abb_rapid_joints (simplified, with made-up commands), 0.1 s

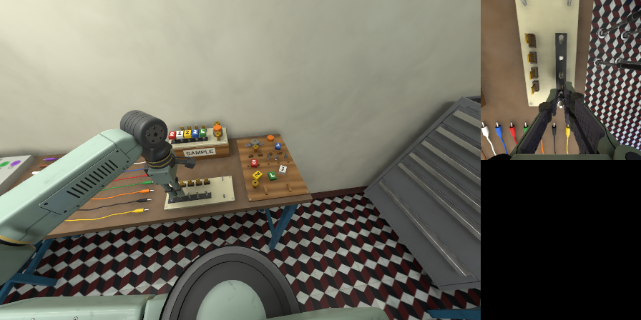R joints -93 97 76 129 75 96 50, 545 164 61, 0 0 -100, -100 -3 0, 10. Torso joints 595. Base. Head -7 47. Camera 235 -10 516, 68 -8 -73, -12 -99 0
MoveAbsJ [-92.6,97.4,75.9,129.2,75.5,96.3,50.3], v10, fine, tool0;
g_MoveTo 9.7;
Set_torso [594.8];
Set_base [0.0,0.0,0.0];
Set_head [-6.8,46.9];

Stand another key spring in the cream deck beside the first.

MoveAbsJ [-92.8,96.1,78.3,130.0,77.9,95.0,50.2], v100, fine, tool0;
g_MoveTo 6.9;
Set_base [-0.1,0.2,0.0];
Set_head [-6.8,46.8];
